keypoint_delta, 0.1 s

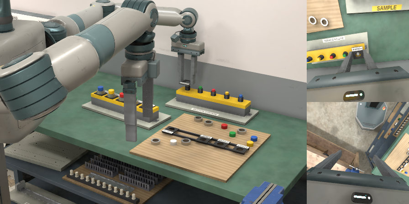R -34 509 1100, 0 100 0, 25 0 97, 128. L 135 717 1974, 0 100 0, -84 0 54, 42. Base. Camera 820, 0 38 92, 100 0 0

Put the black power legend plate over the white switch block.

R500500500500500500500500500 L500503500509500494492500505 B500500500
